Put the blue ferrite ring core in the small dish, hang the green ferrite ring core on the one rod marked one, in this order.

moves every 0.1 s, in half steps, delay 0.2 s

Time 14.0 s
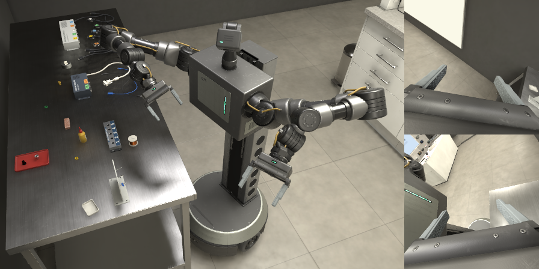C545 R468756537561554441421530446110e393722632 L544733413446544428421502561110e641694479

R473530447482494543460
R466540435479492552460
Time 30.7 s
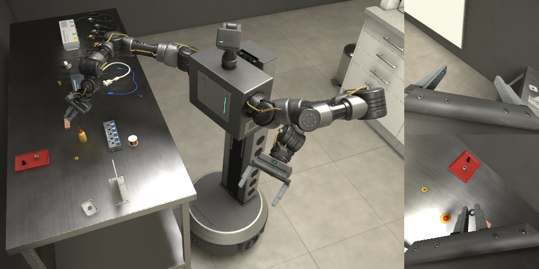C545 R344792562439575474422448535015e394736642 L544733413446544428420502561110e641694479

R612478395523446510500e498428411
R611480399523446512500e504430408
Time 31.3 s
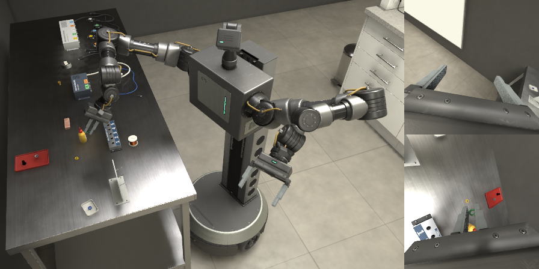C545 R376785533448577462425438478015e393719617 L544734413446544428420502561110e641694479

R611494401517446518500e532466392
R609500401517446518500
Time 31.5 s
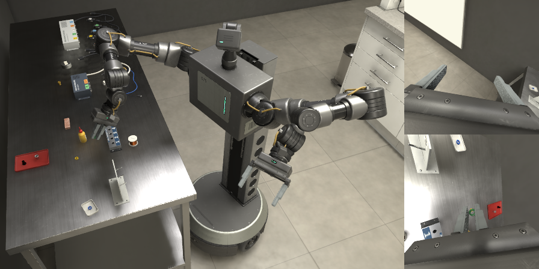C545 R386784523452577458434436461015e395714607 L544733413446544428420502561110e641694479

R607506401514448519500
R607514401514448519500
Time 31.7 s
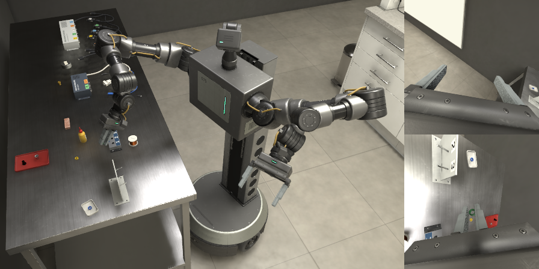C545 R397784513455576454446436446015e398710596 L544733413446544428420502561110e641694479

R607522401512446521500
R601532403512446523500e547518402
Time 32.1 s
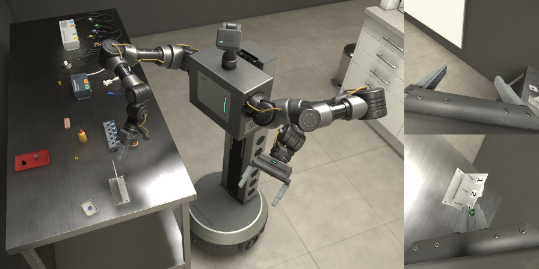C545 R418787494463576446478437426015e406710575 L544733413446544428420502561110e641693479

R539564443505464516500e514552457
R509558465503474510500
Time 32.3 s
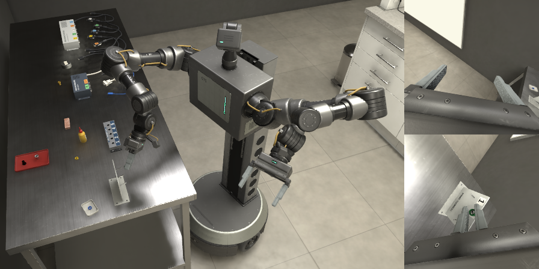C545 R427792485466575443496439421015e410712566 L544734413446544428420502561110e641694479

R493536483
R490516495500496502500
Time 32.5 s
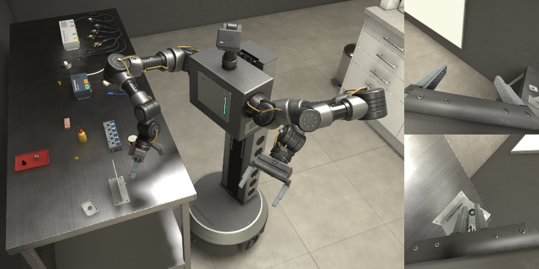C545 R430798480468574441508440420015e413717560 L544734413446544428420502561110e641694479

hold
hold
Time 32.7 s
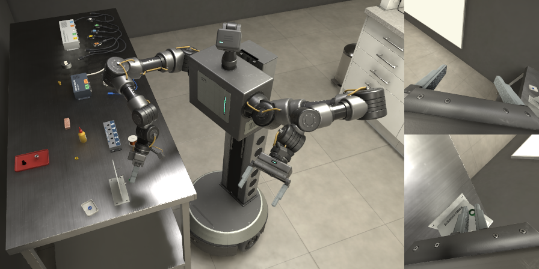C545 R429801478470574440512441420015e412721560 L544733413446544428421502561110e641694479

hold
hold
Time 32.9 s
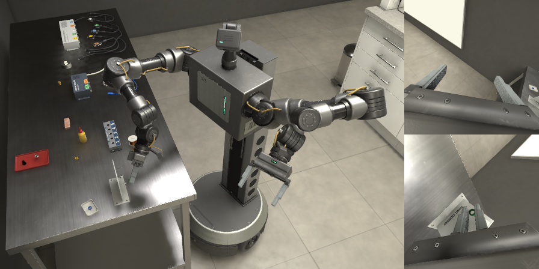C545 R429802478469574440512441420015e412721560 L544733413446544428421502561110e641694479

hold
hold
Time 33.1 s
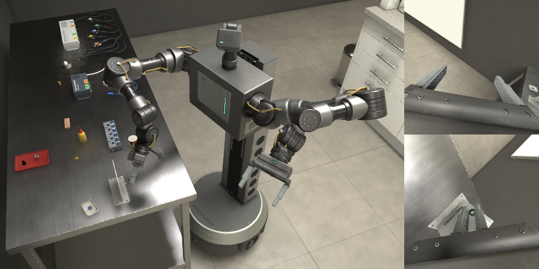C545 R429802478469574440512441420015e412721560 L544734413446544428421502561110e641694479

R494502497
R486504495
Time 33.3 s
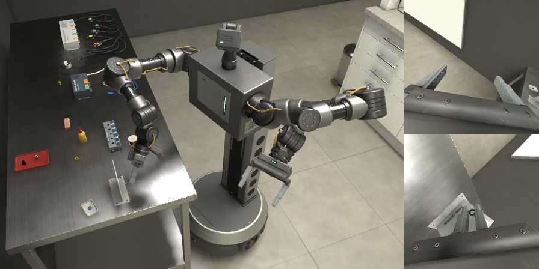C545 R429802478469574440512441420015e412721560 L544733413446544428421502561110e641694479

R482506494
R480506494
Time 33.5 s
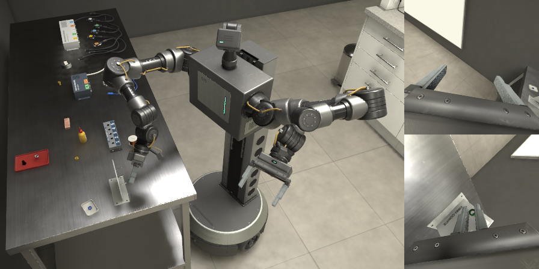C545 R428802478469574440512441420015e412721560 L544733413446544428421502561110e641694479

R480506494
R481506492
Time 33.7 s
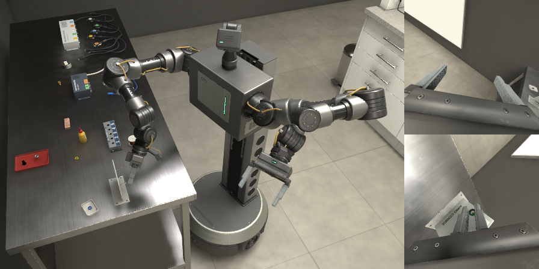C545 R427802477469574440512441420015e411722561 L544734413446544428421502561110e641694479

R481506492
R482506494
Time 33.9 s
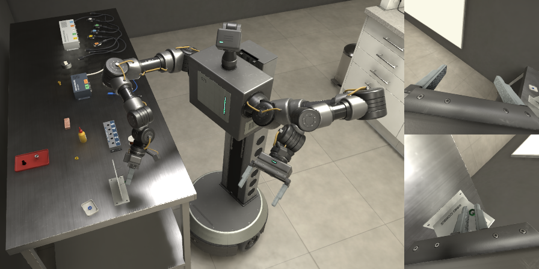C545 R424803477469574440512441420015e410723561 L544733413446544428421502561110e641694479

R488504497
R494504499
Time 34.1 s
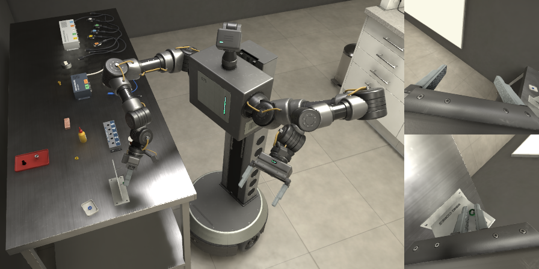C545 R423804476469574440512441420015e410724562 L544733413446544428421502561110e641694479

hold
hold
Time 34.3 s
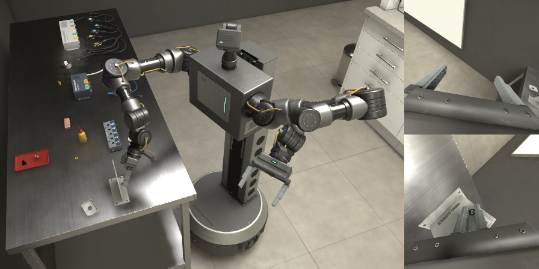C545 R422804476469574440512441420015e409724562 L544733413446544428421502561110e641694479

hold
R500500500500500500521
hold
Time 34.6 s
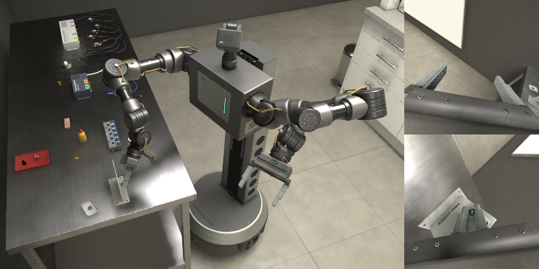C545 R422804476469574440512441420015e409725562 L544733413446544428421502561110e641694479

hold
hold
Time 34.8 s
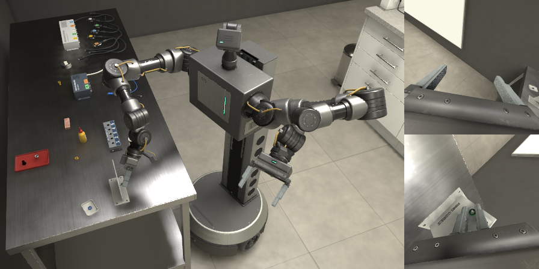C545 R422804476469574440512441420024e409725562 L544733413446544428421502561110e641694479

R508496503
R521492508
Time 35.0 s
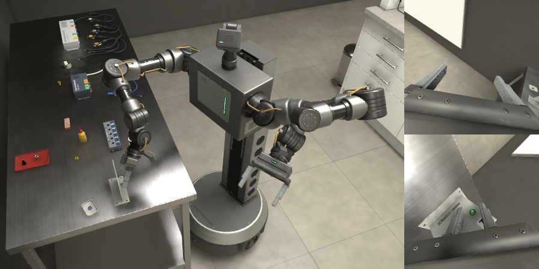C545 R422804476469574440512441420036e409725562 L544733413446544428421502561110e641694479

R539486515
R556478521
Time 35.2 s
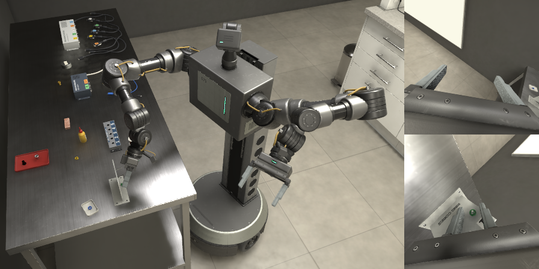C545 R422804476469574440512441420036e409725562 L544733413446544428421502561110e641694479

R566470524
R568464524
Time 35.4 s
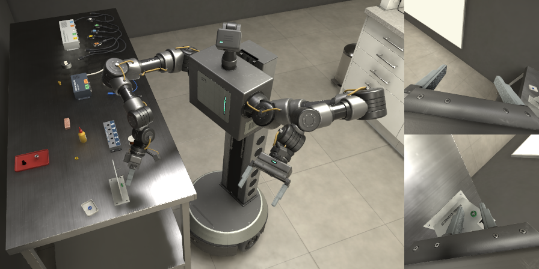C545 R426802478469574440512441420036e410723561 L544733413446544428421502561110e641694479

R560462521
R549466518
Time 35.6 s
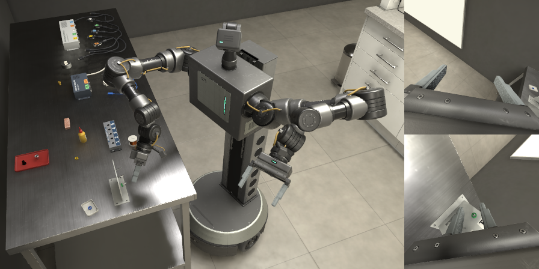C545 R433799480470574440512440421036e413720559 L544733413446544428421502561110e641694479

R531476513
R513488507
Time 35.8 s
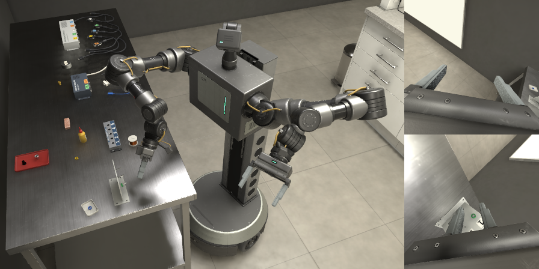C545 R439796482469574440512440421036e416716557 L544733413446544428421502561110e641694479

hold
R500500500
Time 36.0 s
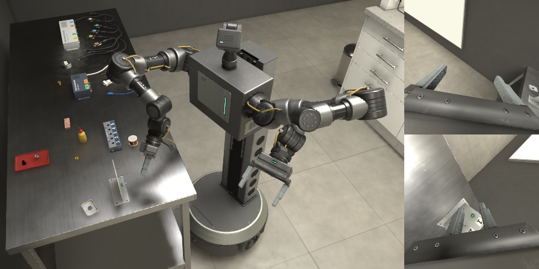C545 R442793483469574440512440421036e418713556 L544733413446544428421502561110e641694479

hold
hold
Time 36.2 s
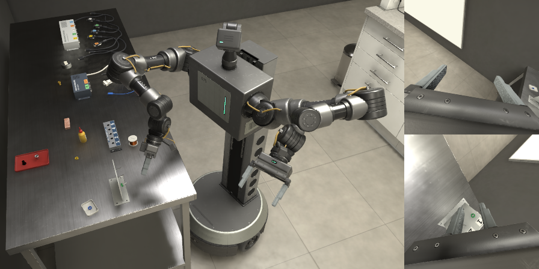C545 R442793483469574440512441420036e419713555 L544733413446544428421502561110e641694479

hold
hold
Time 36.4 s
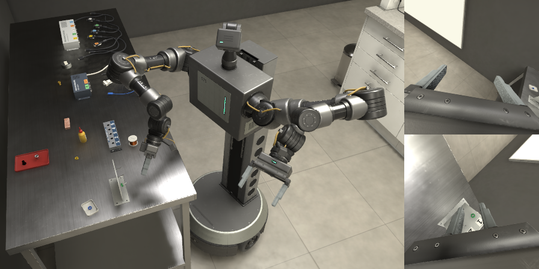C545 R442793483469574440512441420036e419713555 L544733413446544428421502561110e641694479

hold
hold
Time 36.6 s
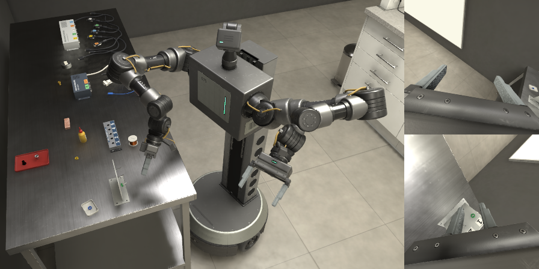C545 R442793483469574440512441420036e419713555 L544733413446544428421502561110e641694479

hold
hold
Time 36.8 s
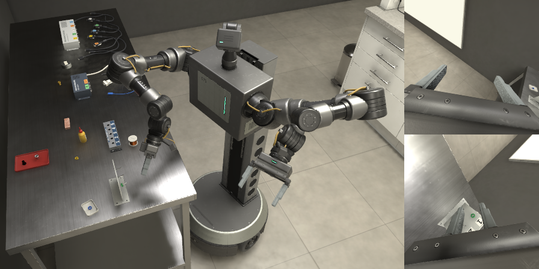C545 R442793483469574440512441420036e419713555 L544733413446544428421502561110e641694479

hold
hold
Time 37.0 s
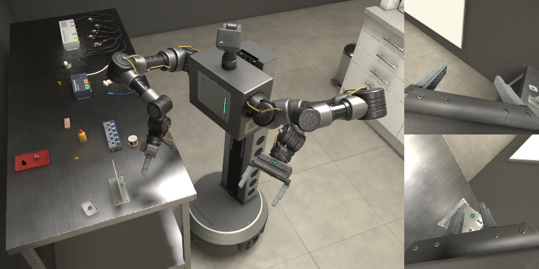C545 R442793483469574440512441420036e419713555 L544733413446544428421502561110e641694479

done
